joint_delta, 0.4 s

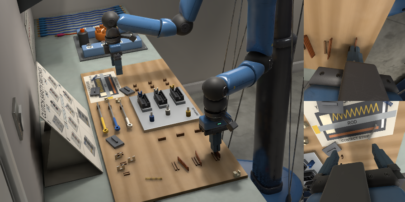R joints 3 16 93 0 -109 -3, 528 -239 94, 0 0 -100, 0 -100 0, 94. L joints 38 -8 112 0 -104 -124, 321 401 39, 0 0 -100, -100 -7 0, 2. Torso joints 782. Base. Camera 754 1454 890, -19 -84 -50, -96 26 -8

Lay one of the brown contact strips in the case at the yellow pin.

L500501509500490500498 B500500500
